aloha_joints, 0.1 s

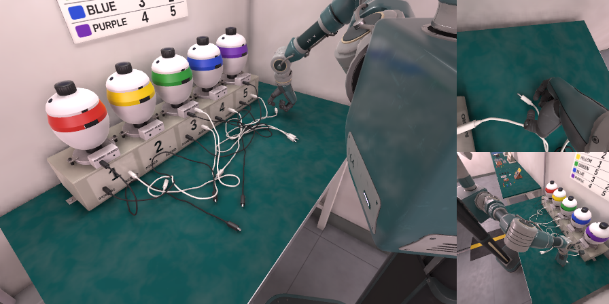R joints 49 110 -98 90 -90 48 -23, 182 -674 26, 48 -8 -87, -87 -19 -46, 12, tips 17 28 106, 18 66 107, 7 43 74, -10 40 66, -21 39 59. Torso joints 703. Base. Camera 234 264 538, 13 -77 -62, -99 -14 -3
[0.861, 1.925, -1.704, 1.576, -1.563, 0.841, -0.401, 0.13, 0.017, 0.028, 0.106, 0.018, 0.066, 0.107, 0.007, 0.043, 0.074, -0.010, 0.040, 0.066, -0.021, 0.039, 0.059, 0.703, 0.000, 0.000, 0.000]

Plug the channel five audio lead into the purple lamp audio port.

[0.860, 1.930, -1.705, 1.582, -1.564, 0.840, -0.400, 0.13, 0.017, 0.027, 0.107, 0.018, 0.067, 0.108, 0.007, 0.043, 0.073, -0.010, 0.039, 0.066, -0.021, 0.040, 0.059, 0.703, 0.000, 0.000, 0.000]
